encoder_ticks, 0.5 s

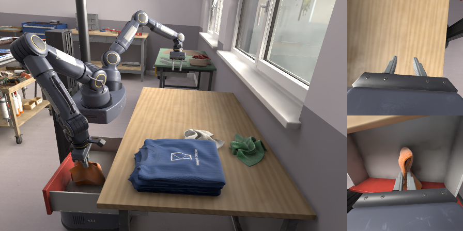R joints -57 -44 -129 113 -53 44 -39, 99 -486 783, 0 26 -96, -2 -96 -26, 9. L joints 23 32 -4 72 6 79 -119, 494 376 1016, -1 -42 -91, -100 2 0, 44. Torso joints 541. Base. Camera 425 -1348 1421, 4 91 -41, 100 -1 7
1399,1547,585,3338,1447,2544,1602,9,2313,2413,2004,2866,2121,2945,690,44,541,0,0,2048

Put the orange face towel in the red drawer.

1381,1451,596,3220,1426,2619,1567,5,2313,2413,2004,2866,2121,2944,690,44,541,0,0,2048
